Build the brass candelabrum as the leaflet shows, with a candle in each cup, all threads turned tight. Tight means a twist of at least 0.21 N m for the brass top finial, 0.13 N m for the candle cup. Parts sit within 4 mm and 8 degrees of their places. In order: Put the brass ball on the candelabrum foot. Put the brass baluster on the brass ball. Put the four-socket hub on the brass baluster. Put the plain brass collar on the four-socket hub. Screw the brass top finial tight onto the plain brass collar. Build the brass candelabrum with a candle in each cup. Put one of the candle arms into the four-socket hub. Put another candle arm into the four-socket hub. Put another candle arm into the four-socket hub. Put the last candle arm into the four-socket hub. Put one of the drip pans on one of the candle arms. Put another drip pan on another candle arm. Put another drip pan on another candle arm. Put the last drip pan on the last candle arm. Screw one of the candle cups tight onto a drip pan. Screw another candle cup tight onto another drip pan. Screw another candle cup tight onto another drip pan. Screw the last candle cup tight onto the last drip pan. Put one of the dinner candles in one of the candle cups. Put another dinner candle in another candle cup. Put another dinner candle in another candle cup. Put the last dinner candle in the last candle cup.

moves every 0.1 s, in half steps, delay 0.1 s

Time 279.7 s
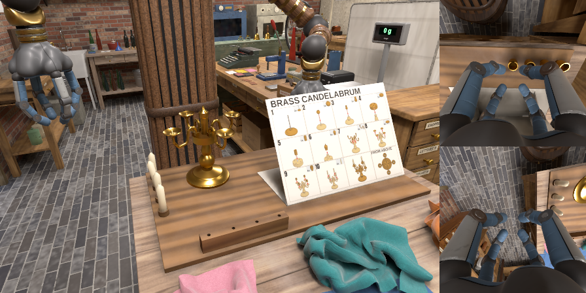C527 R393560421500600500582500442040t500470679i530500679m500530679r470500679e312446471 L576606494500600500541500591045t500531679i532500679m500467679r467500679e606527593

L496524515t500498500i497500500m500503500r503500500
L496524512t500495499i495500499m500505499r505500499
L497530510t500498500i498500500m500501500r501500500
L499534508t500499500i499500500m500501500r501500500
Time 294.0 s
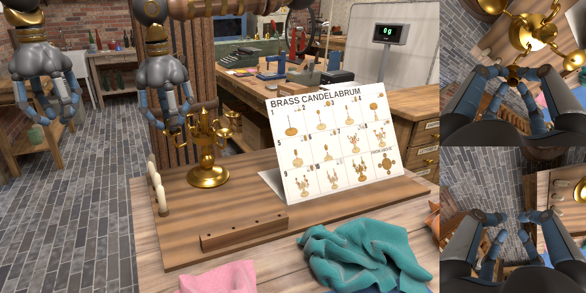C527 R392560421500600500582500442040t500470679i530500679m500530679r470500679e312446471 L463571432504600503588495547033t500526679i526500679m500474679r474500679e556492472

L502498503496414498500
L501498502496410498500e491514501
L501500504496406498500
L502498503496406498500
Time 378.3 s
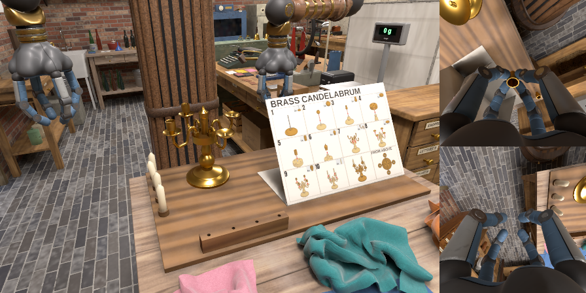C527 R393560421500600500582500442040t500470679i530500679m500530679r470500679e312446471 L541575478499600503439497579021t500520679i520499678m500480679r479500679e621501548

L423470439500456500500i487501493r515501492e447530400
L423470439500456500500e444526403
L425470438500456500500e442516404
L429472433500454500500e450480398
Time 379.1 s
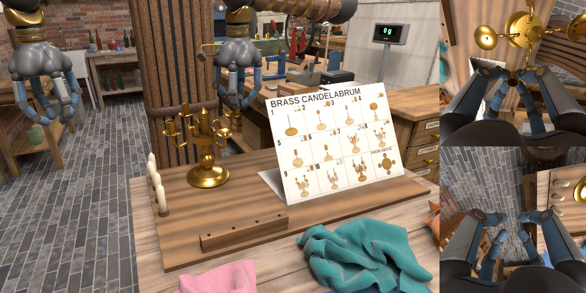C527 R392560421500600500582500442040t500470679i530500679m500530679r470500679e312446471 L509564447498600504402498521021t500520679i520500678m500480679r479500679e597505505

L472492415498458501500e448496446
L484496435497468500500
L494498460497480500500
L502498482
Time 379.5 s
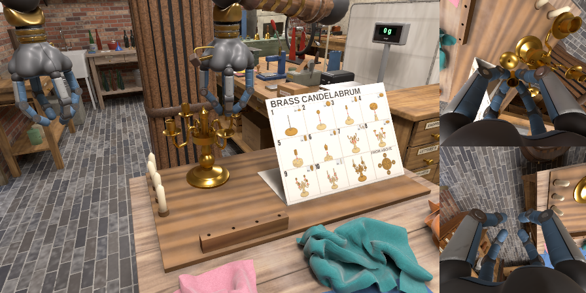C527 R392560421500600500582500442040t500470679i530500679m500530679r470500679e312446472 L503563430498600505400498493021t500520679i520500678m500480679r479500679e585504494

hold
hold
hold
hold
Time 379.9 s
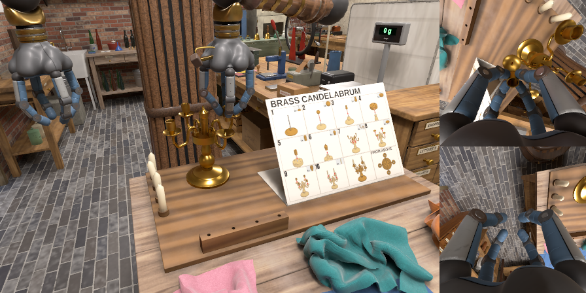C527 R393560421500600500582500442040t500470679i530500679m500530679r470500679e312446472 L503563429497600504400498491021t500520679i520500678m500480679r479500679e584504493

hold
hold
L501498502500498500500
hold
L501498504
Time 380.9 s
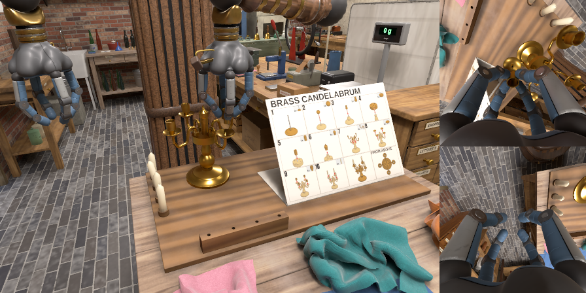C527 R393560421500600500582500442040t500470679i530500679m500530679r470500679e312446472 L502564427497600504401498485021t500520679i520500678m500480679r479500679e583505492

L498516497
L501514502
L502512503
L502508503e499498498
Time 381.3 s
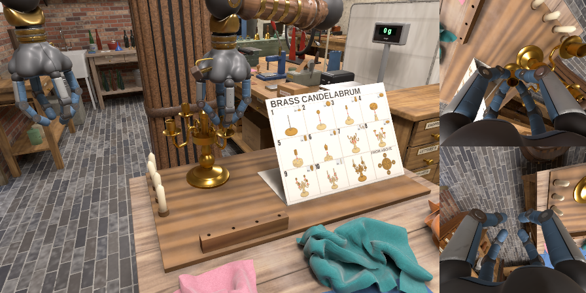C527 R392560421500600500582500442040t500470679i530500679m500530679r470500679e312446472 L501568426497600504402498480021t500520679i520500678m500480679r480500679e581508492

L501506504
L500506503
hold
L502500503
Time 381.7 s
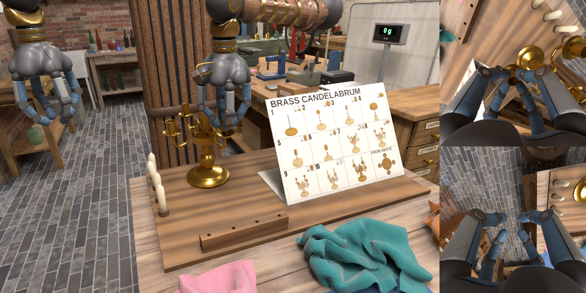C527 R393560421500600500582500442040t500470679i530500679m500530679r470500679e312446472 L501570426497600504402498480021t500520679i520500678m500480679r480500679e581508492

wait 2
L500502503
hold
L501504504
L501504504498506501500
L501504504498540501500
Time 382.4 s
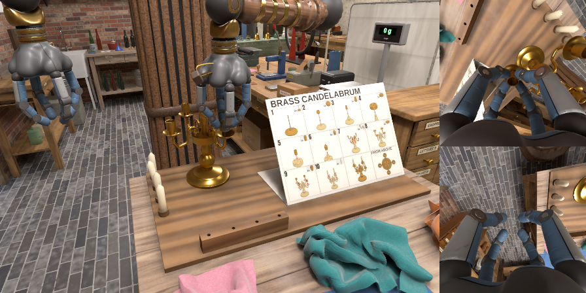C527 R393560421500600500582500442040t500470679i530500679m500530679r470500679e312446472 L501571426497600504402498480021t500520679i521500678m500480679r480500678e581508492

L501504504497578502500e505472487
L501504504498596504500i487499493r514499492
L499504506498598504500e505468487
L499504506498598504500
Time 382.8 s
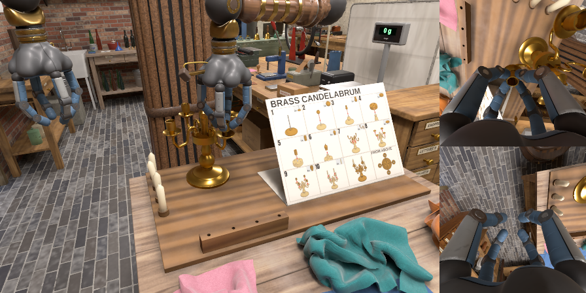C527 R393560421500600500582500442040t500470679i530500679m500530679r470500679e312446472 L501571426497600504404497528021t500520678i521500678m500479679r480500678e582503491

L500504507498598504500e504470488
L500504507498598504500
L502504506498600504500
L502504506500600503500e499474488
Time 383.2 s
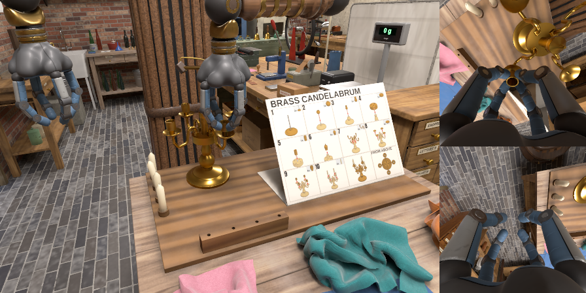C527 R393560421500600500582500442040t500470679i530500679m500530679r470500679e312446472 L501571426498600503448496585021t500520678i520499678m499479679r480500678e584497489

L502504506500598503500
L499504506498598504500e498476490
L500504507498598504500i488501494r515499492
L502504506498600504500e498476490
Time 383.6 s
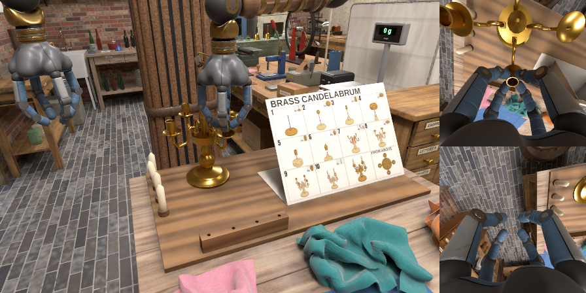C527 R392560421500600500582500442040t500470679i530500679m500530679r470500679e312446472 L501571426498600503520497598021t500520678i520499678m499479679r479500678e585491487

L502504506500598503500
L502504506500596503500
L502504506498596504500e497482492
L502504506498596504500
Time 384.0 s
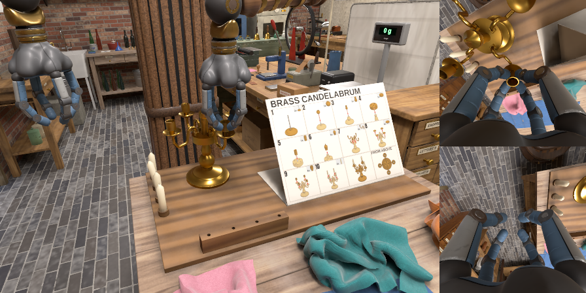C527 R392560421500600500582500442040t500470679i530500679m500530679r470500679e312446472 L501571426498600503581500559021t500520678i520499678m499479679r479500678e586486486

L501504504500594503500i488501495m501516492r515498492
L501504504498594501500e493484490
L501504504497594502500
L501504504498594504500e494484492
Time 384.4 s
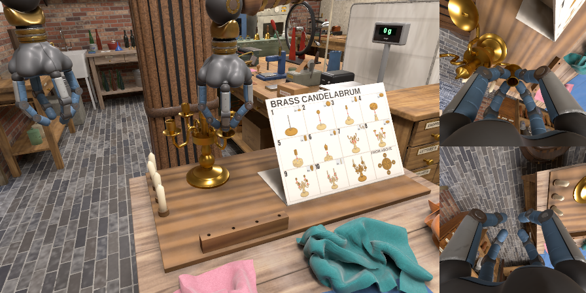C527 R393560421500600500582500442040t500470679i530500679m500530679r470500679e312446472 L501571426498600503600502492021t500520678i520500678m499479679r479500678e586482485

L502504503498594504500
L502504503498596504500
L502504503497596502500e495486493
L502504503497594502500
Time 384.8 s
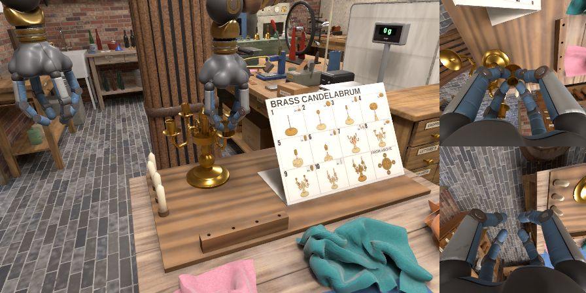C527 R392560421500600500582500442040t500470679i530500679m500530679r470500679e312446472 L501571426497600503570504429021t500520678i520500678m500479679r479500678e586478484

L501502504498594504500
L502504503498594504500i488499494r515497493e493492493
L502504503497594502500
L501502504497594502500e493490493
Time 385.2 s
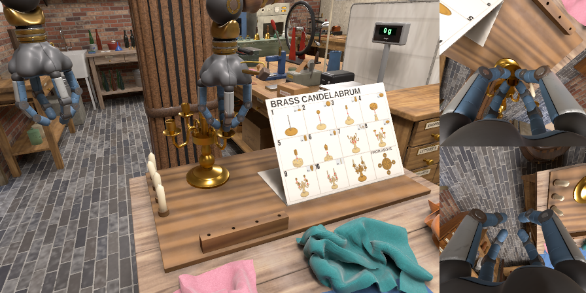C527 R392560421500600500582500442040t500470679i530500679m500530679r470500679e312446472 L501571426497600504506504400021t500520678i520500678m500479679r480500678e585475483

L500502503498594504500
L501504502498576504500e494494495
L501504502500540503500
hold
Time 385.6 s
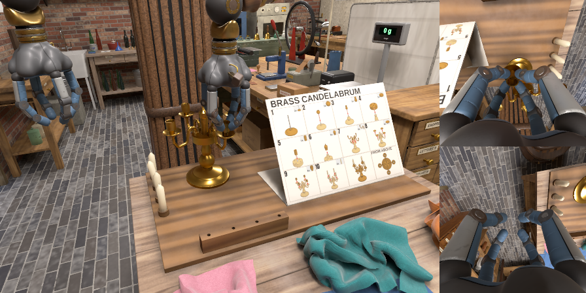C527 R392560421500600500582500442040t500470679i530500679m500530679r470500679e312446472 L501571426497600504444501417021t500520678i521500679m500479679r480499678e585472482

hold
Lt500492496i490499495m500513494r512498494
Lt500497499i496500498m500505498r505499498
L502504503499496498500t500501500i501500500m500499500r499500500
L502504503499492498500t500501500i501500500r499500500
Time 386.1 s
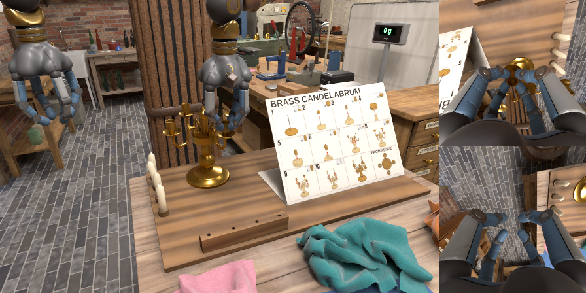C527 R392560421500600500582500442040t500470679i530500679m500530679r470500679e312446471 L501571426497600504440501420022t500520679i521500679m500479679r479499679e584472482

L501504504500484500500t500502500i502500500m500498500r498500500
L502502503500472500500t500502500i502500500m500498500r498500500
L502498503500444497500t500504500i504500500m500497500r497500500
L501498504502418496500i503500500e497508500
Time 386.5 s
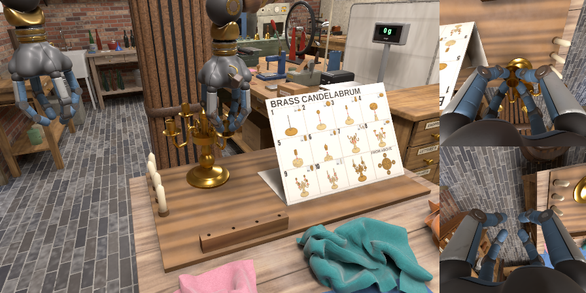C527 R392560421500600500582500442040t500470679i530500679m500530679r470500679e312446472 L501572426497600504451502413027t500522679i523500679m500476679r477499679e585473482

L500498503502406496500t500502500r498501499
L500498503502404496500e498512501
L501498504500406497500
L501498504502406496500t500501500e498512501
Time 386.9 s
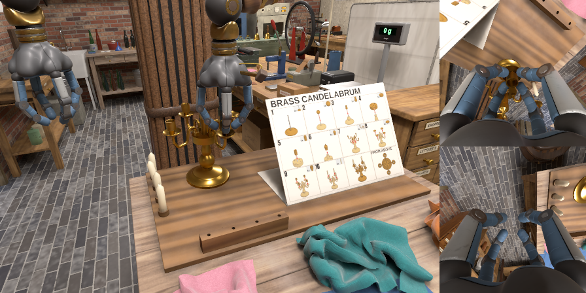C527 R392560421500600500582500442040t500470679i530500679m500530679r470500679e312446472 L501572426498600504516504401032t500525679i526500679m500474679r474500678e585475483

L502498503502404496500
L501498502502404496500e494516499
L500500503503406498500
L501500504503406498500e496516501
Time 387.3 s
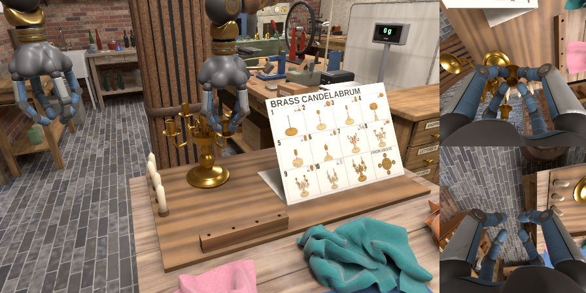C527 R393560421500600500582500442040t500470679i530500679m500530679r470500679e312446472 L501571426498600503578504437033t500526679i526500679m500474679r474500678e585478483

L502498503502404496500
L501496502502404496500
L501500504502406496500e496518501
L501500504502406496500
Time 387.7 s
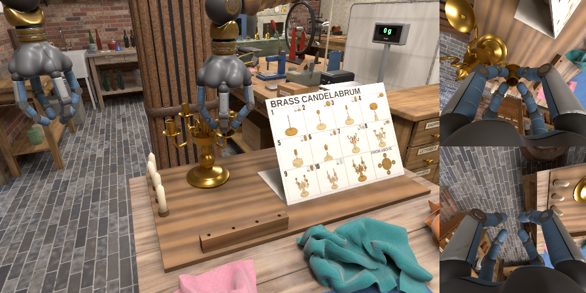C527 R392560421500600500582500442040t500470679i530500679m500530679r470500679e312446472 L501571426498600504600502505033t500526679i526500679m500474679r474500678e585482484

L501498502502406496500e497516502
L501498502502404496500
L501500504502404496500
L501500504502406496500e496522505
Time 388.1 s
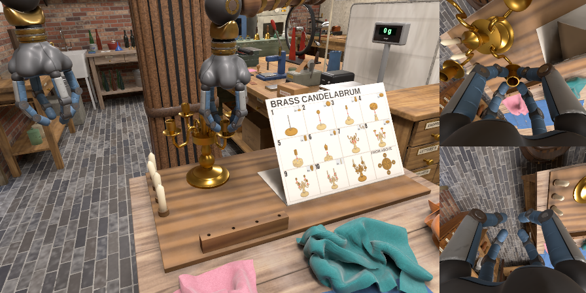C527 R392560421500600500582500442040t500470679i530500679m500530679r470500679e312446472 L501571426498600504571499570033t500526679i526500679m500474679r474500678e585486485

L501498502500406497500
L501498502500406497500e495522503
L501500504503406498500
L501498504502404496500e493524505
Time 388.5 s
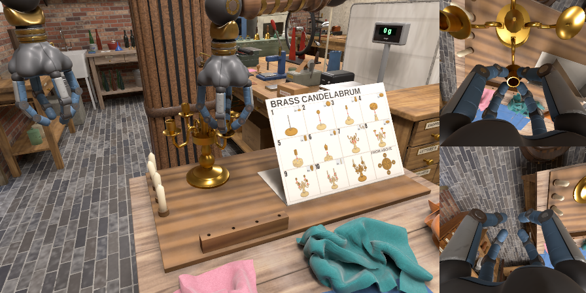C527 R393560421500600500582500442040t500470679i530500679m500530679r470500679e312446472 L501572426498600504507496600033t500526679i526500679m500474679r474500678e585491487

L502498503502404496500
L502500503502406496500e493522505
L502500503502406496500
L500498503500404497500
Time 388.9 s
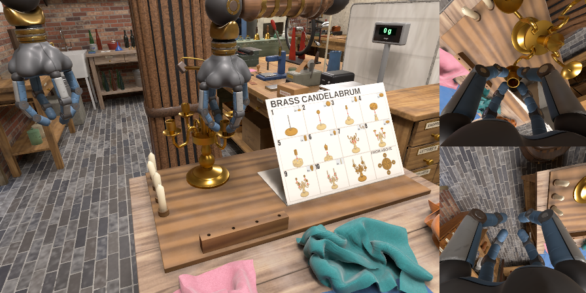C527 R392560421500600500582500442040t500470679i530500679m500530679r470500679e312446472 L501572426497600504439495579033t500526679i526500679m500474679r474500678e584497489

L501498504500404497500e490530507
L502500503502406496500
L502498503502406496500e486528505
L501500504502414496500
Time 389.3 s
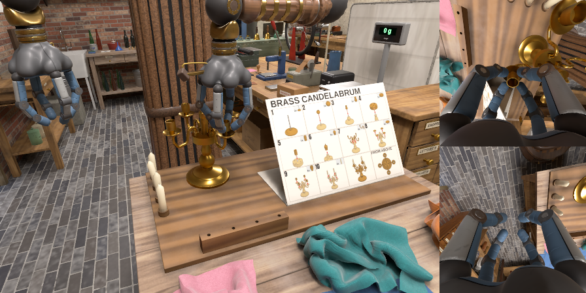C527 R393560421500600500582500442040t500470679i530500679m500530679r470500679e312446472 L501571426497600504402497518033t500526679i526500679m500474679r474500678e582504491

L501498502500450497500
L500500503500484500500
hold
L502498503
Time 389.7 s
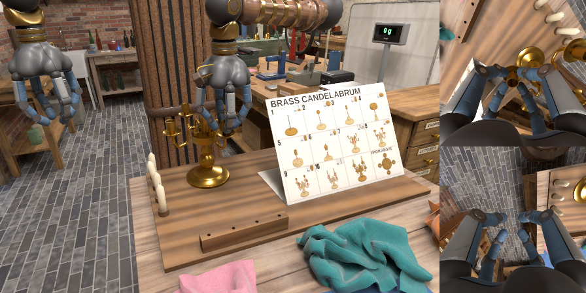C527 R392560421500600500582500442040t500470679i530500679m500530679r470500679e312446472 L501572426497600504403498477033t500526679i526500679m500474679r474500678e581508492

hold
hold
L502498503
L503498505
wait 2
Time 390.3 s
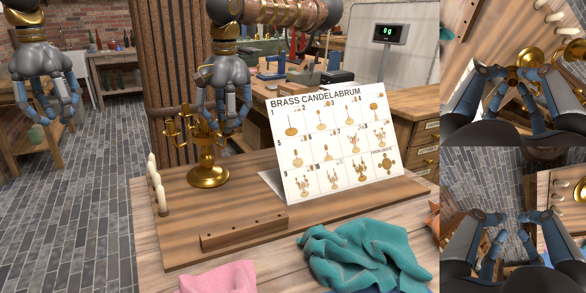C527 R392560421500600500582500442040t500470679i530500679m500530679r470500679e312446472 L501571426497600504403498477033t500526679i526500679m500474679r474500678e581508492

Lm500502499
Lt500495500i495500500m500506499r504500500
hold
Lt500495500m500505500
Lt500499500i495500500m500501500r504500500
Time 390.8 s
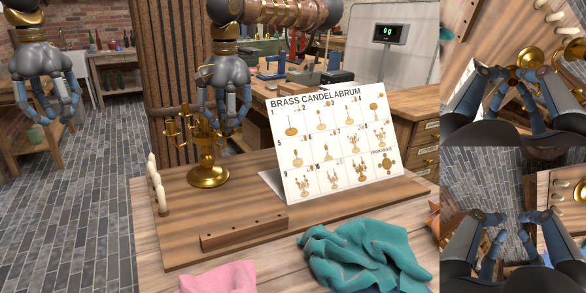C527 R392560421500600500582500442040t500470679i530500679m500530679r470500679e312446472 L501571426497600504403498477025t500523679i523500679m500478679r476500678e581508492

Li500500499m500500499r504500501
Lt500500499i500500499m500500499r501500500
Lt500495497i493500496m500508496r504500497
Lt500491496i487500494m500513495r509500494
hold
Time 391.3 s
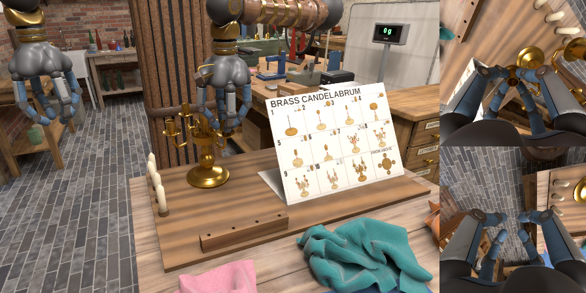C527 R392560421500600500582500442040t500470679i530500679m500530679r470500679e312446472 L501571426497600504403498477025t500522679i522500679m500478679r478500679e581508492

Lm501511495r509500495
L502498503498526501500e501484492
L502498503497566502500
L501498504497590502500r510500495e507464485
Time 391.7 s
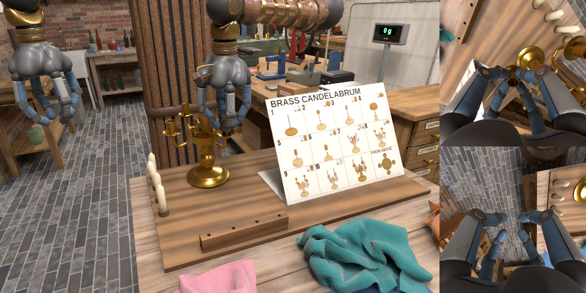C527 R393560421500600500582500442040t500470679i530500679m500530679r470500679e312446472 L501572426497600504401498485022t500521679i521500679m500480679r479500678e582507492

L501498504498598504500t500491496i487500494m501513494r511500494
L501498504498598504500t500490495i486500493m501514493r513500494e504470488
L502498503498598504500i485500492m500515492r513500493
L501498504498598504500e500470486
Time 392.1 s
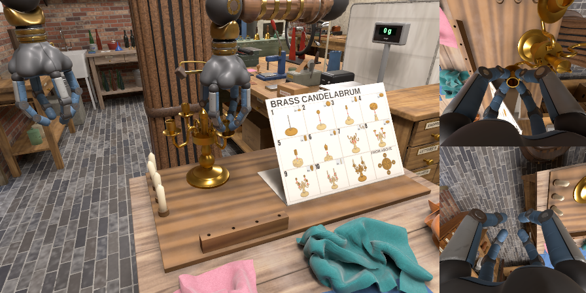C527 R392560421500600500582500442040t500470679i530500679m500530679r470500679e312446472 L501571426498600503416496554022t500521679i521500679m500479679r479500678e584500490

L501498504498598504500
L501498504498598504500e502470489
L502498503498596504500
L503498505500596503500
